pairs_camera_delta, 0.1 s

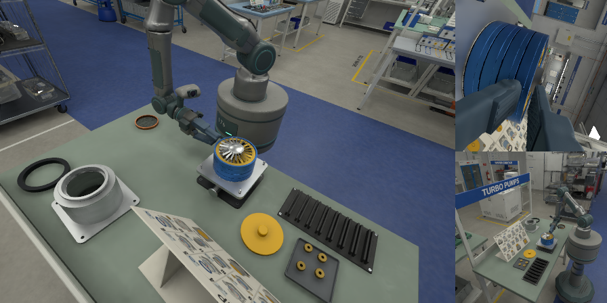R -43 -50 751, 80 56 -23, 23 -63 -74, 13. Base. Camera 647, 10 -72 -69

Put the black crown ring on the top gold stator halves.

position x=-10 y=-8 z=+4 rotation rx=-0.3 ry=-2.3 rz=-3.7 | base forward=+0 left=+0 turn_left=+0.0
